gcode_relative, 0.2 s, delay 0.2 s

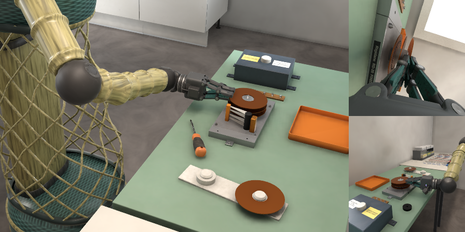R 720 -8 898, 99 10 -5, 5 0 100, 2. Camera 1088 -1362 1701, -32 78 -54, 92 40 3

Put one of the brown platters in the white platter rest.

G91 G1 X0.1 Y-25.4 Z21.1 A0.0 B0.2 C-2.8 S0.0
